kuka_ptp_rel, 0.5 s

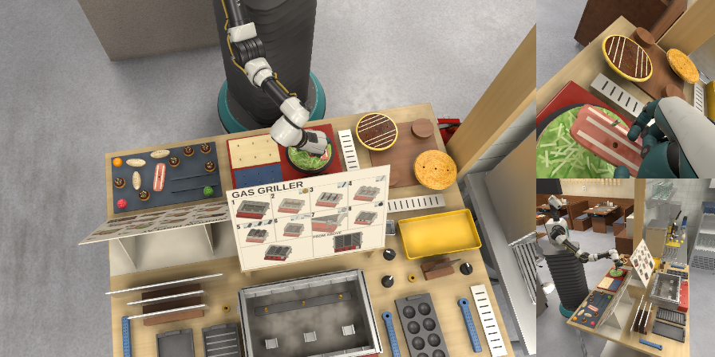R joints 40 16 65 46 -92 -61, 568 -277 83, -5 -1 -100, 50 87 -3, 18, tips 16 24 106, 17 70 108, 6 45 63, -10 43 56, -22 42 51. Torso joints 413. Base. Camera 1029 -799 1538, -30 22 -93, 63 78 -2

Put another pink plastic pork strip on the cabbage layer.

PTP_REL {A1 -0.37, A2 0.37, A3 -0.33, A4 1.42, A5 0.58, A6 -0.51}
GRIP(3.3)
